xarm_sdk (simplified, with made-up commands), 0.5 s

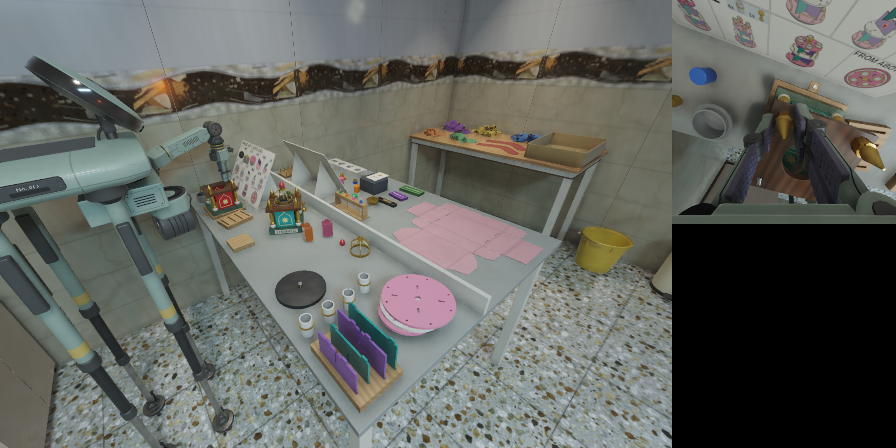R 539 436 149, 0 0 -100, 34 -94 0, 23. Base. Camera 179 -1041 663, 50 70 -51, 80 -60 -4
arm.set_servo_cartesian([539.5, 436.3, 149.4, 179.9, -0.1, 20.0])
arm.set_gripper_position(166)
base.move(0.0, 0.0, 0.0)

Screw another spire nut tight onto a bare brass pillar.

arm.set_servo_cartesian([539.5, 436.3, 149.5, 179.9, -0.1, -45.3])
arm.set_gripper_position(96)
